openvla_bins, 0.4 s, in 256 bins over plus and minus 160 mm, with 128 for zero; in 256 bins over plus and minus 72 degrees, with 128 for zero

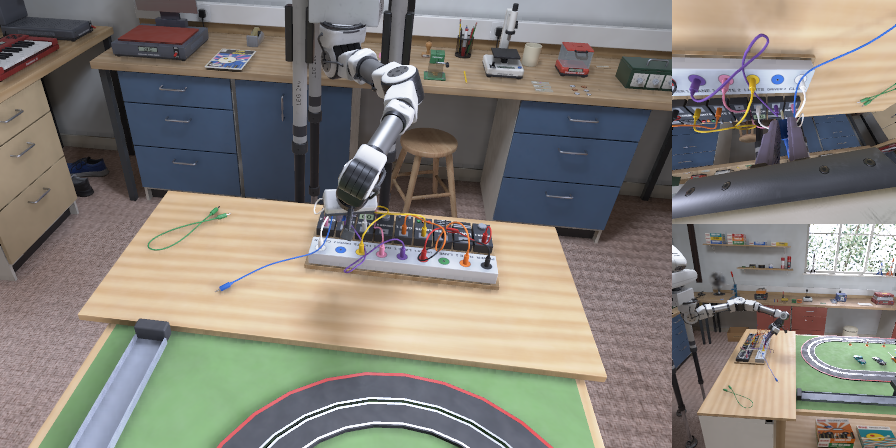R 18 -19 1239, -11 30 95, -99 7 -14, 11. Base. Camera 890, 2 -81 -58

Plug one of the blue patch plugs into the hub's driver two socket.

129 174 162 140 124 129 1 128 128 128
